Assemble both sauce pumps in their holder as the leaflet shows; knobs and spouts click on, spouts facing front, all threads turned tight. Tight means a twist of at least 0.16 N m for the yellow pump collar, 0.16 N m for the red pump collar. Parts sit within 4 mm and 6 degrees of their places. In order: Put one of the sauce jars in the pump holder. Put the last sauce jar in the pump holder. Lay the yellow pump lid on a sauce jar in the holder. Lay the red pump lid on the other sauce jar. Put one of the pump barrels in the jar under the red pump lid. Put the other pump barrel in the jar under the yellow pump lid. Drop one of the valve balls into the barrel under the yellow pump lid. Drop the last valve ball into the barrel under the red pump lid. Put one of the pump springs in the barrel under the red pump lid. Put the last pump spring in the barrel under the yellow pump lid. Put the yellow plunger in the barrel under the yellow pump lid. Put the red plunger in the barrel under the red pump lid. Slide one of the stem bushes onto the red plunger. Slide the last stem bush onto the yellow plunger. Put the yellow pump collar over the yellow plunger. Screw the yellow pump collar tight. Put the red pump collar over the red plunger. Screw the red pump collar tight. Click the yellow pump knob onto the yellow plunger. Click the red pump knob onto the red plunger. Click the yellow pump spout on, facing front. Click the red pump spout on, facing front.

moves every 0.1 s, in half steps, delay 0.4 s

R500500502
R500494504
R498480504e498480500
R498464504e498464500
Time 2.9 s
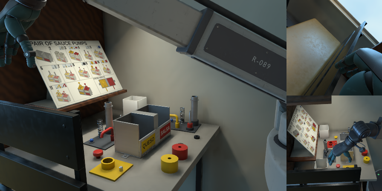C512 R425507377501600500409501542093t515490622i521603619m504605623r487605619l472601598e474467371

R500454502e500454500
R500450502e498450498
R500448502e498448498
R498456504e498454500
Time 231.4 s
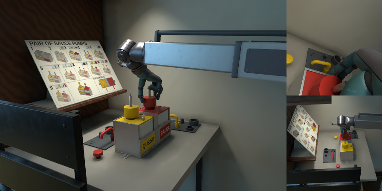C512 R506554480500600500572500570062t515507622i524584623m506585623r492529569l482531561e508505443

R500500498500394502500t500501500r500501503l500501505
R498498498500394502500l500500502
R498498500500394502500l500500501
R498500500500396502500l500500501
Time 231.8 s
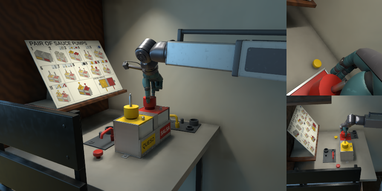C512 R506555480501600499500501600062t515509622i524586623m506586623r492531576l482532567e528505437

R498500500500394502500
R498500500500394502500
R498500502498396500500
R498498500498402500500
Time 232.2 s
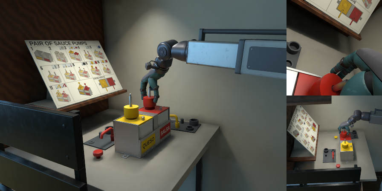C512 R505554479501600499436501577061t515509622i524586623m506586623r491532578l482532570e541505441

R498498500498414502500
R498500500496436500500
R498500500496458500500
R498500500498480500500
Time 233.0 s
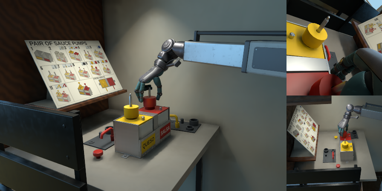C512 R505554479500600500406500467061t515510622i524586623m506586623r491532578l482532570e545505472

Ri500494500
R498500500500502500500t500502500i500494500m500495500
R498500500500504500500t500498500i500495500m500495500
R498500500500506500500i500495500m500495500
R498500500500512500500i500495500m500495500
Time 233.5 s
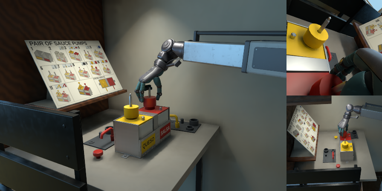C512 R505554479500600500405500468054t515512622i524581623m506582623r491532578l482532570e545505471

R500500500500522500500i500501500m500495500
R500500502500544500500t501502500i500499500m500499500
R500500502500566500500t501510499i499495500m500496499r500499498l501500499
R500500502500584500500t501518497i499490499m500492497r500499496l501499496
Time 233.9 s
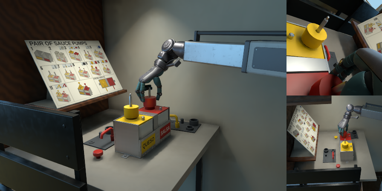C512 R505554479500600500404500471051t514510622i524576623m506577623r491532578l482532570e545505471

R500500502500596500500t501521496i498488498m500489497l502499496
R498500502502604500500m500489497r500499496l502499496
R498500502502604500500t501521496i498485498m500486497r500499496l502500496
R500498502502602502500r500499496l501499496
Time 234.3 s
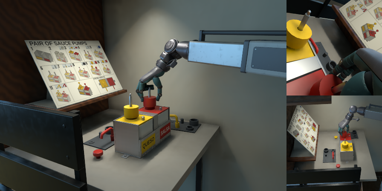C512 R505554479500600499402501519047t515514622i524576623m506576623r492531577l482532569e548505459

R500498502502602502500r500499496l501499496
R498500502502604500500t502522495i498487498r500499496l500499496
R498500502502604498500
R500498502502604500500r500499496l500500498
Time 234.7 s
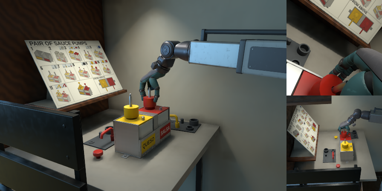C512 R505555480500600499436501577046t515514622i524575623m506575623r492530573l484531564e544505445

R500500502500604500500
R500500502500606498500t503522495r500500496l500501499
R500498502500602498500
R500498502500592498500
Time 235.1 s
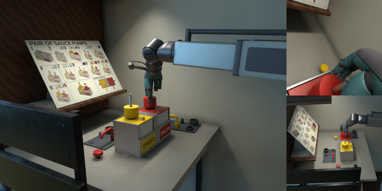C512 R505555480499600499518501598046t514514622i524575623m506575623r492529569l483530559e524505437

R500500500500578498500r500500497l501500500
R500500500498556498500
R498498500498536498500
R498498500498518498500
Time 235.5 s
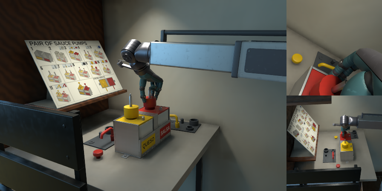C512 R506555480499600500580501560046t514514622i524575623m506575623r492529566l483531557e506505445

hold
hold
R500500500500504500500t503519496i499489498m499489497
R500500500500506500500t501508499i499495500m500495499r500500499
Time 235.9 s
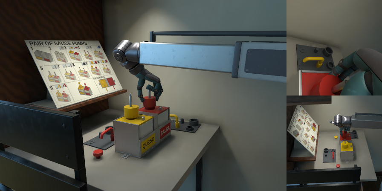C512 R506555480500600500594500534046t515514622i524575623m506575623r492529565l483531557e501505451

R498498500500500500500t500499500i500501500m501500500r500500501l500500501
R498498502500496500500m500501500r499500500l499500500
R500500502500492500500t500499500r500500499l500500499
R500500500500484500500t500499500i499500500m500501500r500500499l501500500
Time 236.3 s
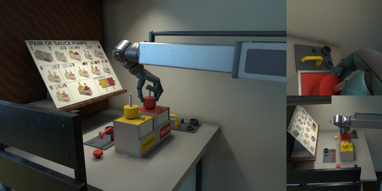C512 R506555480500600500595500531046t515514622i525575623m506575623r492529565l483531557e500505452

R500500500500464500500t500498500i500502500m500502500l501500500
R500500500500442500500t499494500i500508500m501507500r500500503l500500502
R500500500500420500500t499493499i500509500m500509499r500501506l499500509
R500500500502402500500t500496499m500506499l499500507
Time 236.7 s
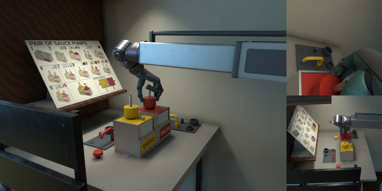C512 R506555480500600500592500538050t515512623i524577623m506577624r492529565l483531556e501505451

R500500498502394500500t500501500l500501509
R500500498502394500500t501504500r499501503
R498500498500394500500r499501503l500501505
R498500498500394500500r499501503l500502504
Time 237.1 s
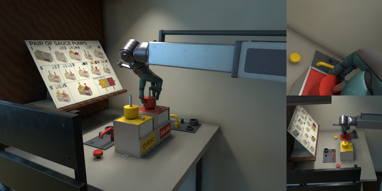C512 R506555480500600499565501576064t514506622i524585623m506585623r492529569l483530561e508505444

R498500500500394502500t500501500r500501503l500501502
R500500500500394502500r500501503l500501502
R500500500500394502500
R498498500500396502500l501500502
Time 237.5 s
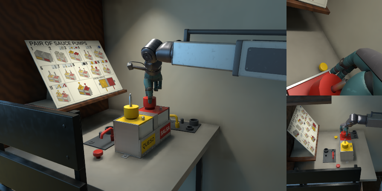C512 R505555480501600499491501600062t515509622i524586623m506586623r492530575l482531568e528506437

R498498502498394502500l501500501
R498500502498394502500
R498500500498402502500
R498500500498416500500
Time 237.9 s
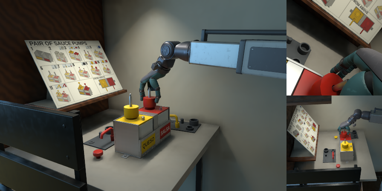C512 R505555479502600500422501563061t515510622i524586623m506586623r491532578l481532570e544506445

R498500500498438500500
R498500500498460500500
R500500500498478500500
hold
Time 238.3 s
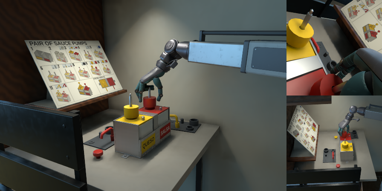C512 R505555479500600501400500492061t515510622i524586623m506586623r491532578l482532570e548505462

hold
Rt500501500m500498500
R498500500500502500500t500505500i500496500m500495500
R498500500500504500500
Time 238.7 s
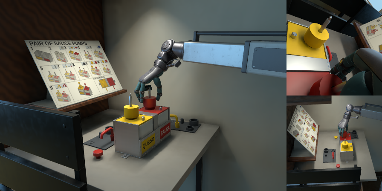C512 R505555479500600500406500466061t515510622i524586623m506586623r491532578l482532570e545505471

Rm500495500
R500500500500504500500t500497500i500497500m500495500
R498500500500506500500t500497500i500497500m500495500
R498500500500512500500i500497500m500495500
R498500502500522500500i500497500m500495500
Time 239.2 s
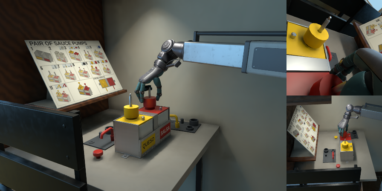C512 R505555479500600500405500468055t515513622i524583623m506582623r491532578l482532570e545505471

R500500502500544500500i500497500m500501500
R500500500500566500500i500496500m500501500
R500500500500584500500i500495500
R498500502500596500500t500504500i500499500m500497500
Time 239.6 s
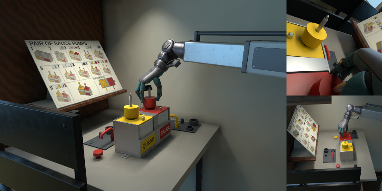C512 R505555479500600500404500473053t515510622i524580623m506577623r491532578l482532570e546505470

R500498502502604500500t500511499i499496500m500493499r500499497l501500498
R500498502502604500500t501518498i499492499m500490498r500499496l501499496
R498498502502604502500t501520496i498489498m499488497r500499496l502499496
R498498502502604502500r500499496l502499496
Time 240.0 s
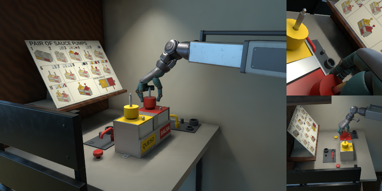C512 R505555479501600499404501528052t515510622i524576623m506578623r491532578l482532570e548506454

R500498502502604500500t502523495i498487498m500486496r500499496l502500496
R500498502502604498500r500499496l501499496
R500498504502604498500r500499496l501499496
R500498504502606498500r500499496l500499496
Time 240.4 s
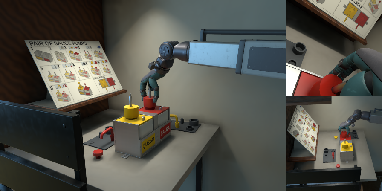C512 R505555480500600498443501582046t515514622i524575623m506576623r492531575l483531567e542506442

R500498502502604498500r500499496
R500498502500602498500r500499496l500501498
R500498502500592498500t504523495r500500496
R500498502500578498500
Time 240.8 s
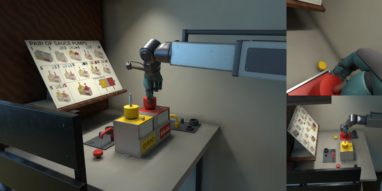C512 R505555480499600499527501596045t514514622i524574623m507575623r492529571l484530561e519506438

R500498500500558498500t506523495r500500496l500501499
R500500500500538498500
R500500500498518500500
hold
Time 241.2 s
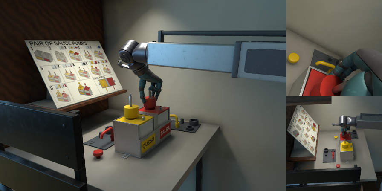C512 R506555480499600500584500555045t513514622i524574623m507575623r492529567l483530558e504506448

hold
hold
R498498502500504498500t503514497i499493499m499492498
R498498502500506498500t500502500i500499500m500499500r500500499
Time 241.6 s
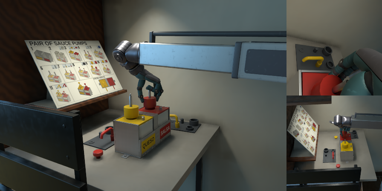C512 R506555480499600500594501534045t514514622i524574623m507575623r492529564l483531556e501506452

R498500500500502500500t500499500i500501500m500501500r500500501
R500500500500496500500r499500500
R500498500500490500500t500499500i499500500m500500499r500500499
R500498500500484500500t500499500i500501500m500501500r500500499
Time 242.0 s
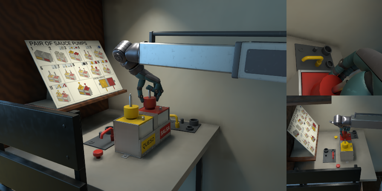C512 R506555480500600500595500533046t515514622i524575623m506575623r492529564l483531556e501506452

R500500500500466500500t500496500i500504500m500504500
R500500500500444500500t500493499i500509500m500510500r500500503l499501504
R500500500500420500500m500508500l500500508
R500500500502402500500t500498500m500504500r499502509l500500510
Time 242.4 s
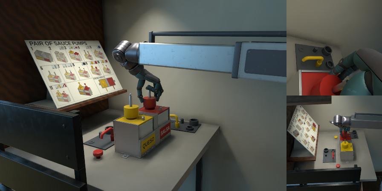C512 R506555480500600500593500536050t515512622i524577623m506578623r492529565l483531557e501505451

R500500498502394500500t500503500l500500505
R500500498502394500500r499501504l500500505
R498500500500394500500r500501503l500500504
R498500500500394502500t500501500r500501503l500501504
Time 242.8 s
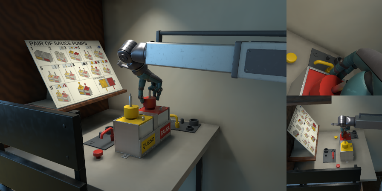C512 R506555480500600499565501576065t515506622i524585623m506586623r492529568l482531562e513506441

R500500498500394502500r500501503
R500500500500394502500l500501502
R498500502500394502500
R498498500500394502500
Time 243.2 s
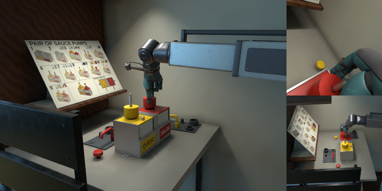C512 R505555480501600499490501600062t515509622i524586623m506586623r491531576l482531568e533506437

R498498500498394502500
R498500500498396500500
R498500500498404500500
R498500500498416502500
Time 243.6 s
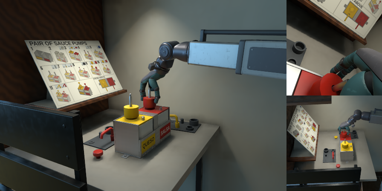C512 R505555479501600500422501563061t515509622i524586623m506586623r491531578l482532570e547506449

R500500502498438502500
R498500500498460500500
R498500500498480498500
hold
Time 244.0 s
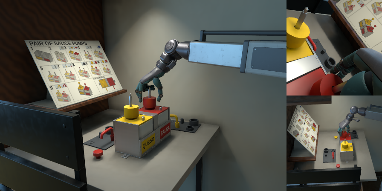C512 R505555479501600501400501500061t515509622i524586623m506586623r491531578l481532570e548506462

R500500500498498500500
R500500500
hold
Rt500501500i500499500m500498500
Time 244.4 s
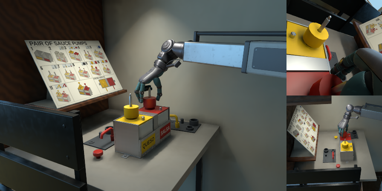C512 R505555479500600500406500467061t515509622i524586623m506586623r491531578l481532570e545505471

R498500500500502500500t500505500i500495500m500495500
Rm500495500
R500500500500502500500i500496500m500495500
R500500502500504500500t500498500i500496500m500495500
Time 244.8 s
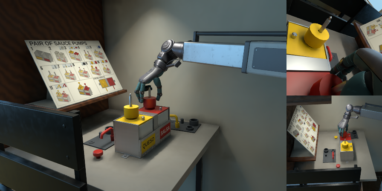C512 R505555479500600500406500467061t515510622i524586623m506586623r491531578l481532570e545506472

Rt500497500i500496500m500494500
R498500500500506500500i500495500m500494500
R498500500500512500500t500503500i499499500m500498499
R500500500500522500500t501513499i499496500m500495498r500499497l501500498
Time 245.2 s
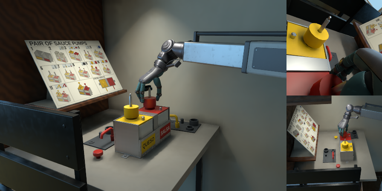C512 R505555479500600500405500469052t515513622i524580623m506579623r491531578l481532570e545506471

R500500502500544500500t501520497i499492499m499491497r500499496l502499496
R498500502500566500500t502520496i499490499m499489497r500499496
R498500502502584500500t502521495i499487498m499486496r500499496l502500496
R498500502502598500500m500486497r500499496l502500496
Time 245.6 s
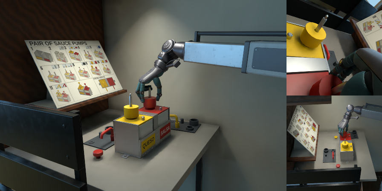C512 R505555479500600499402500478049t515513622i524578623m507577623r491531578l482532570e546506469

R500500502502602502500r500499496l501499496
R500500502500602502500t504521496r500499496l501499496
R500500502500604500500r500499496l500499496
R500500502500604500500r500499496
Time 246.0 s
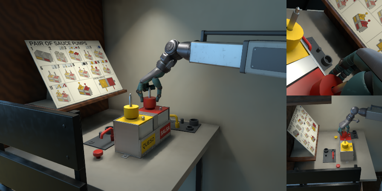C512 R505555479501600499407501538046t514515622i525577623m507576623r492530573l483531564e548506454

R498500502502604500500t503522495i497489499r500499496l500500498
R498500502502604500500r500500496
R500500502500604498500
R500500502500604498500m499488497r500500497l500501499
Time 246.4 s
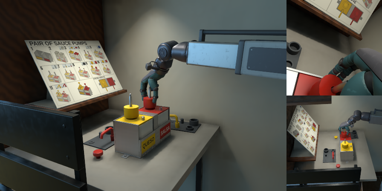C512 R505555480500600499460501592046t515514622i525576623m507575623r492529569l483530559e538506439

R500500502500604498500
R500500500498602498500
R500500500498592498500r500501498
R500500500498578498500
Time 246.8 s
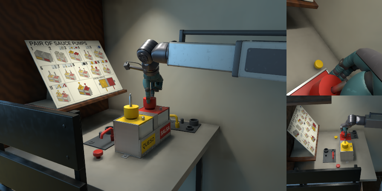C512 R505555480499600500528500596046t515514622i524577623m507575623r492528566l483530557e524506437

R500500500498556498500
R500498500498536498500
R500498500498518500500
hold
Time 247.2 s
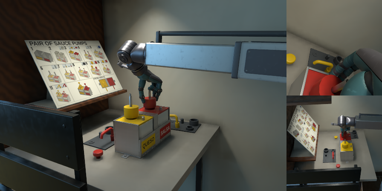C512 R506555480499600501584500554046t515515622i523577623m506575623r492529565l483531556e506506445

hold
hold
hold
R498498500
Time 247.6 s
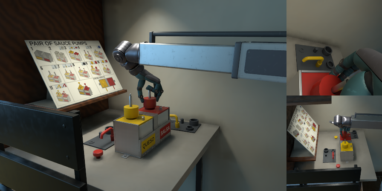C512 R506555480500600500594500533046t515515622i523577623m506575623r492529564l483531556e501506451

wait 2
R500498500500504500500t501518496i499491499m500490497
R500498500500506500500t500507499i500496500m500496499
R498498500500502500500t500499500i500501500m500501500r500499500
R500498500500496500500r500499500
R500498500500490500500t501499500r500500499
R500498500500484500500t500499500i500501500m500501500r500501500
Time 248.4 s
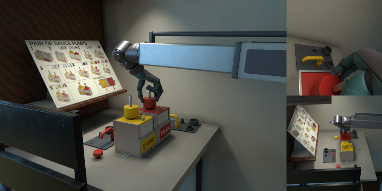C512 R506555480500600500595500532046t515515622i523577623m506576623r492529564l483531556e501506452

R500498502500466500500t500497500i500502500m500502500
R500500500500444498500t500494500i500507500m500508500r500500503l500500502
R498502500500420500500t500494499m500508499r499501505l500499506
R498502500500402500500t499497500r499501506l500500506
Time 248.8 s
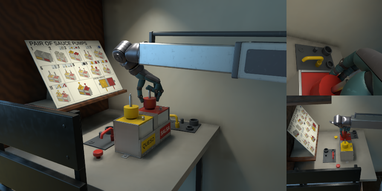C512 R506555480500600500593500536050t515513622i524579623m506577623r492528564l483531556e502506450

R500500498500394500500t500501500l500501509
R500500498500392500500t500503500r500501503
R500500498502394500500r500501503l500501505
R500500498502394502500r500501503l500501504
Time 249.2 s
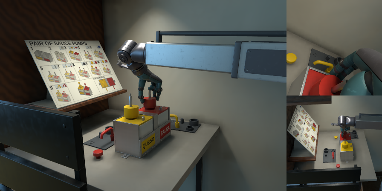C512 R505555480500600499565501576063t515507622i524585623m506585623r492529569l483530560e513506441

R498502498500394502500m501500500r500501503
R498500500500394502500
R500500502500394502500r500500502l500501502
R500500502500394500500
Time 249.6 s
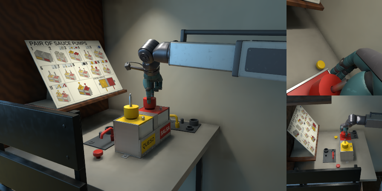C512 R505555480501600499491501600062t515509622i524586623m506586622r492531575l482531567e533506437

R498500500498394500500l500500502
R496500500498396502500l500500501
R498500500498402502500
R498500500498414500500
